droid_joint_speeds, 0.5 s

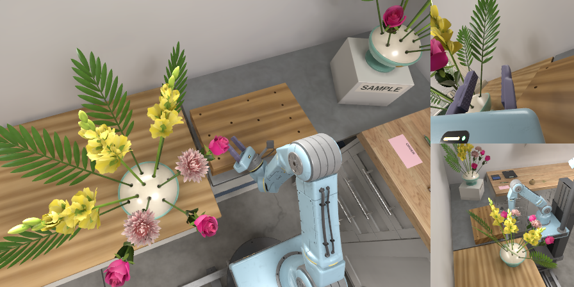R joints 3 43 2 138 31 -148 -91, 556 72 983, 82 42 38, 56 -68 -47, 41. Torso joints 450. Base. Camera 269 315 1793, 34 -20 -92, -36 -93 7

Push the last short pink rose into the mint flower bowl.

[0.26, -0.12, -0.22, 0.01, 0.00, 0.09, 0.11, 0.43, 0.003, 0.000, 0.000, 0.000]
